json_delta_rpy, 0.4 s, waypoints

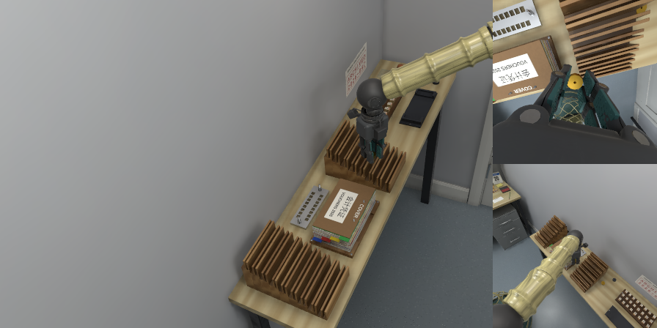R 762 -302 177, 0 -1 -100, -54 -84 0, 24. Base. Camera 367 791 1317, 46 -55 -70, -85 -49 -17

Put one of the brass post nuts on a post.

{"arm": {"position": {"x": -11.2, "y": 128.4, "z": -9.8}, "rotation": {"roll": 0.5, "pitch": 0.1, "yaw": 28.0}, "grip": 0.11}, "base": {"forward": 0.0, "left": 0.1, "turn_left": 0.0}}
